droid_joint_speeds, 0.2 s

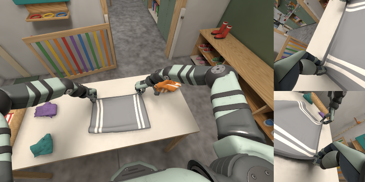R joints 90 31 53 73 14 -24 -102, 569 -127 37, 2 5 -100, 36 93 6, 0, tips 13 30 105, 18 42 106, 2 39 105, -10 38 102. L joints 100 25 45 81 29 1 -53, 575 160 38, -17 7 -98, -90 39 18, 0, tips 15 -32 106, 19 -45 106, 5 -42 106, -10 -38 102. Torso joints 748. Base. Head -12 54. Camera 127 -16 691, 57 -12 -81, -21 -98 0

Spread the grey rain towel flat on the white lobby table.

[-0.09, -0.19, -0.03, -0.34, 0.01, -0.14, 0.02, 1.00, 0.000, 0.000, 0.000, 0.000, 0.000, 0.000, 0.000, 0.000, 0.000, 0.000, 0.000, 0.000, -0.13, -0.15, 0.01, -0.33, 0.02, -0.13, 0.07, 1.00, 0.000, 0.000, 0.000, 0.000, 0.000, 0.000, 0.000, 0.000, 0.000, 0.000, 0.000, 0.000, 0.001, 0.000, 0.000, 0.00, 0.00, 0.00]
